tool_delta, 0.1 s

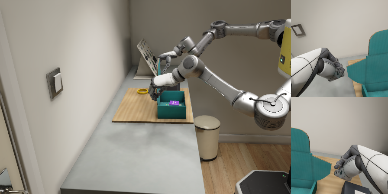R 78 422 1430, -29 89 -34, -92 -17 35, 1, tips 16 38 134, 25 55 136, 7 55 136, -11 57 132. L 36 425 1062, -22 89 39, 97 17 14, 0, tips 17 -44 134, 25 -55 136, 7 -55 136, -11 -55 131. Base. Camera 1449, -1 38 93, 100 3 0

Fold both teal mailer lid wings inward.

R502498506500500501499t501505500i500500500m500499500r500498500 L501501502500500500500t500496499i499502499m500501499r500500500 B500500500
